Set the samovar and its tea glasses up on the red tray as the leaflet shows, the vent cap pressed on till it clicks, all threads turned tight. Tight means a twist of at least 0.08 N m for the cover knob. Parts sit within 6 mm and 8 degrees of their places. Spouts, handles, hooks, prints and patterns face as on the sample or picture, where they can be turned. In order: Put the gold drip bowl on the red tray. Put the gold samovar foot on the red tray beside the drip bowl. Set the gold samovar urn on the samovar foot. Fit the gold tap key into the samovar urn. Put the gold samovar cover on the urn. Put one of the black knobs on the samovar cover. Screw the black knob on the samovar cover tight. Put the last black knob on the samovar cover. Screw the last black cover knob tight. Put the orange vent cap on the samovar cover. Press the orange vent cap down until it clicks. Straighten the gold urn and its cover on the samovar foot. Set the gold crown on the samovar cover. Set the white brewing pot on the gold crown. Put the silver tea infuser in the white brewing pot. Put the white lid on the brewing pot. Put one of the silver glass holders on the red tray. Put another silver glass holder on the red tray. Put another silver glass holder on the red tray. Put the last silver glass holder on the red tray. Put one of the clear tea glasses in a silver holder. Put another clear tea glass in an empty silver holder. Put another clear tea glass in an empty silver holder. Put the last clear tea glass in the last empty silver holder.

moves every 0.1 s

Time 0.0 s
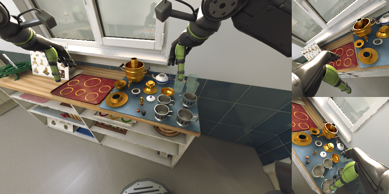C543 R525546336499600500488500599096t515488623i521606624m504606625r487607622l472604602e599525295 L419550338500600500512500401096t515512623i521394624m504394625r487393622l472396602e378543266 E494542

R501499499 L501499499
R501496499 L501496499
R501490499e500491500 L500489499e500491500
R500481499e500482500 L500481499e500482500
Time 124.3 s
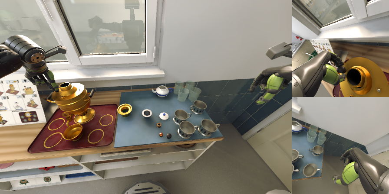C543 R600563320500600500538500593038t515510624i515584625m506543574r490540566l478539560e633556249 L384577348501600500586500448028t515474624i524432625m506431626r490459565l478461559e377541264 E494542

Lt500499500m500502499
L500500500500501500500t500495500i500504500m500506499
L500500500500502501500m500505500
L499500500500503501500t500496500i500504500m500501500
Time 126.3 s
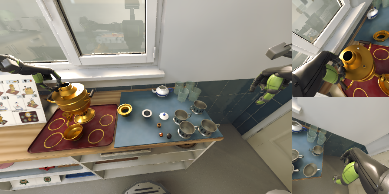C543 R600563320500600500538500593038t515510624i515584625m506543574r490540566l478539560e633556249 L384577348500600500463500407019t515470624i524436625m506436625r490458556l478458551e371547254 E494542

L500498498500497500500t500501500i500499500m499499500l500501500
L500498498500492500500t500503500i500497500m500497500
L500499499500485500500
L500499499500471500500
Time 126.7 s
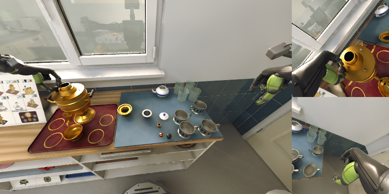C543 R600563320500600500538500593038t515510624i515584625m506543574r490540566l478539560e633556249 L383577348500600500479500402025t515473624i524433625m506433625r490458556l478459551e371547253 E494542

L501499499500459500500t500501500r500501502l501500501
L501499500500453500500t500501500r500502503l501501503
L501499500500450500500l501501503
L501499500500448500500r500500502l500500502e511486521
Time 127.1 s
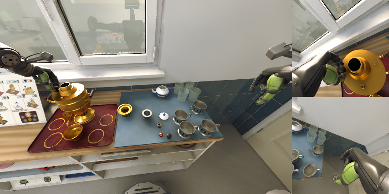C543 R600563320500600500538500593038t515510624i515584625m506543574r490540566l478539560e633556249 L384577348500600500547499412026t515473624i524433625m506432625r490460559l479460554e371545254 E494542

L501499500500445500500l500500501
L501498500501453501500r500500501l500500501
L500499500500475501500r500500501
hold
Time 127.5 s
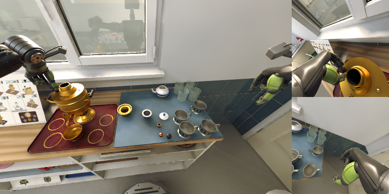C543 R600563320500600500538500593038t515510624i515584625m506543574r490540566l478539560e632556249 L384577348500600500585500448026t515474624i524433625m506432625r490460561l478460555e377541263 E494542

L499500499500499499500
Lt500501500i500499500r500500502l500500502
L500499499500500500500m500499500l501501503
Lr499500503
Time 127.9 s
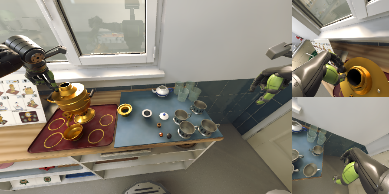C543 R600563320500600500538500593038t515510624i515584625m506543574r490540566l478539560e633556249 L384577348500600500586500448028t515474624i524432625m506432625r490460563l479461557e377541264 E494542

Lr500500502l500500502
Lr500500502
Lr500500502l500500501
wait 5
L500500500500501500500t500496500i500504500m500505500
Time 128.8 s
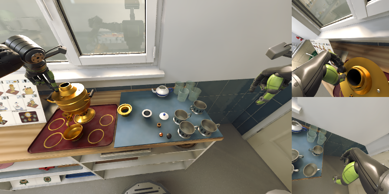C543 R600563320500600500538500593038t515510624i515584625m506543574r490540566l478539560e633556249 L384577348500600500585500448028t515474624i524432625m506432625r490460566l479461559e377541264 E494542

L500500500500502500500
L500500500500503500500i500504500m500505500
L500500499500506500500t500501500i499500500m500501499
L500500499500517500500t501492498i499503499m500504498r500500499l500500499
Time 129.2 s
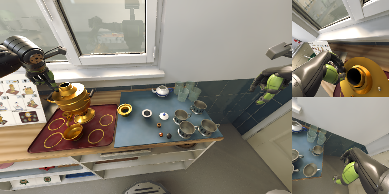C543 R600563320500600500538500593038t515510624i515584625m506543574r490540566l478539560e633556249 L384577348500600500581500441021t515471624i524435625m506435625r490460566l479461559e376541263 E494542

L499500499500529499500t502483495i499507498m500508497r500500497l501500497
L499499498500541499500t502479493i499510497m500510496e486508474
L499499498500550500500i499510497r500500497l501499497
L499499498501551500500t500481494i498511497m500510496r500500497
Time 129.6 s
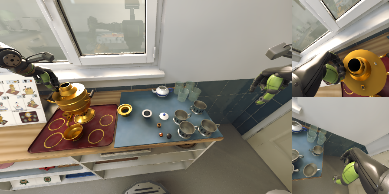C543 R600563320500600500538500593038t515510624i515584625m506543574r490540566l478539560e633556249 L384577348500600499530499405017t516468623i524436625m506437625r490460562l479460556e372545254 E494542

L499499499501549499500t500483494l500500498
L499499499500544499500t500484495i499510497m500509497r500500497l500500498
L500499499500539500500t500485495i499509497m500508497l500500498
L500499499501528500500t500486496i499508498r500499497l500499498e503498508
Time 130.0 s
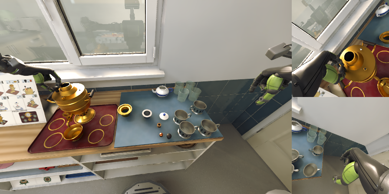C543 R600563320500600500538500593038t515510624i515584625m506543574r490540566l478539560e633556249 L384577348500600500470500405018t516469624i524436625m506437625r490460559l479460553e371548253 E494542

L500499499501513500500t500487496m500507497l500499498
Li499507498r500499498
Lt500488496l500499499
L500499499500500500500i499506498m500506498r499499499
Lt500488497
Lr500499499
Lt500494499i499503499m500503499
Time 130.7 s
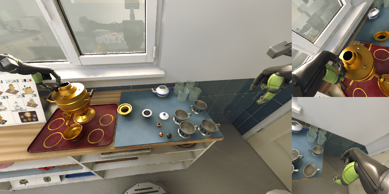C543 R600562320500600500538500593038t515510624i515584625m506543574r490540566l478539560e633556249 L384576348500600500464500407018t516469624i524436625m506437625r490458556l478458551e371547253 E494542

L501498499499499500500t500500499i500501500m500501500r500501500
L501498499499496500500t500502500i500498500m500498500
L500499499500491500500t500503500i500497500m500497500
L500499499500480500500
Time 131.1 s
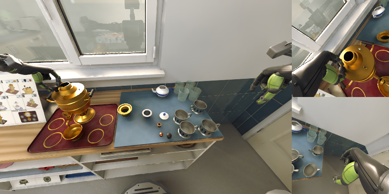C543 R600562320500600500538500593038t515510624i515584625m506543574r490540566l478539560e633556249 L384576348500600499474499403024t515472624i524433625m506434625r490459556l478458551e371546253 E494542

L500499499500466500500
L501499499500456501500t500501500m500498500r500501502l501502502
L501499500500451501500t500501500r500501506l501503503
L502498501500449500500t500501500l500501505
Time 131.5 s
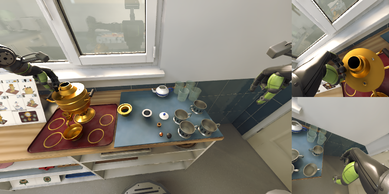C543 R600562320500600500538500593038t515510624i515584625m506543574r490540566l478539560e633556249 L384576348500600499538499407026t515473624i524433625m506432625r490460560l479461554e371544253 E494542

L501499501500446500500i500499500l500500504
L501499500500445500500t500501500r500500502l501501503e518484532
L501499500500462501500r500500502l501501503
L501499500500483501500r500500502
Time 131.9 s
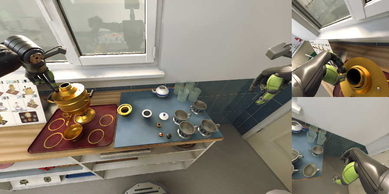C543 R600563320500600500538500593038t515510624i515584625m506543574r490540566l478539560e632556248 L384577348500600500585500448028t515474624i524432625m506432625r490460564l479462558e377540263 E494542

Lr500500502
Lr500500502l500499501
Lt500498500i500503500m500503500
L499499499500501500500t500496500i500504500m500505500
